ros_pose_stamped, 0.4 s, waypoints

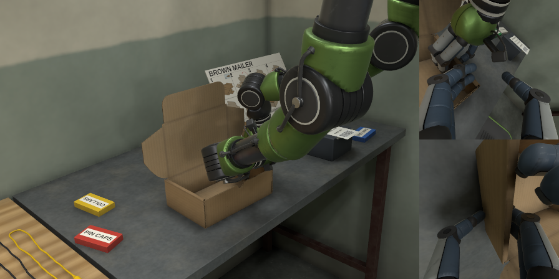R 495 -125 28, 13 37 -92, 17 91 39, 11, tips 0 -15 144, 12 14 145, -12 13 145. L 403 -112 110, 26 -86 -44, -82 -43 37, 46, tips 0 31 145, 12 -30 147, -12 -34 148. Base. Camera -101 785 575, 57 -73 -38, -80 -60 -5
right_pose: {position: {x: 0.4945, y: -0.1250, z: 0.0277}, orientation: {x: 0.094, y: 0.975, z: 0.195, w: 0.045}}
right_gripper: {position: 0.0114}
right_thumb: {thumb_x: 0.0000, thumb_y: -0.0152, thumb_z: 0.1439}
right_index: {index_x: 0.0115, index_y: 0.0135, index_z: 0.1446}
right_middle: {middle_x: -0.0115, middle_y: 0.0130, middle_z: 0.1451}
left_pose: {position: {x: 0.4032, y: -0.1122, z: 0.1095}, orientation: {x: 0.772, y: -0.353, z: 0.348, w: 0.399}}
left_gripper: {position: 0.0463}
left_thumb: {thumb_x: 0.0000, thumb_y: 0.0314, thumb_z: 0.1453}
left_index: {index_x: 0.0115, index_y: -0.0302, index_z: 0.1466}
left_middle: {middle_x: -0.0115, middle_y: -0.0338, middle_z: 0.1479}
base: {forward: 0.0000, left: 0.0000, turn_left: 0.000}

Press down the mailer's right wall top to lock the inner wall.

right_pose: {position: {x: 0.4952, y: -0.1256, z: 0.0273}, orientation: {x: 0.094, y: 0.975, z: 0.196, w: 0.045}}
right_gripper: {position: 0.0424}
right_thumb: {thumb_x: 0.0000, thumb_y: -0.0309, thumb_z: 0.1452}
right_index: {index_x: 0.0115, index_y: 0.0295, index_z: 0.1459}
right_middle: {middle_x: -0.0115, middle_y: 0.0292, middle_z: 0.1459}
left_pose: {position: {x: 0.3932, y: -0.0934, z: 0.1194}, orientation: {x: 0.774, y: -0.350, z: 0.343, w: 0.402}}
left_gripper: {position: 0.0492}
left_thumb: {thumb_x: 0.0000, thumb_y: 0.0316, thumb_z: 0.1453}
left_index: {index_x: 0.0115, index_y: -0.0298, index_z: 0.1466}
left_middle: {middle_x: -0.0115, middle_y: -0.0351, middle_z: 0.1477}
base: {forward: 0.0002, left: 0.0000, turn_left: 0.000}
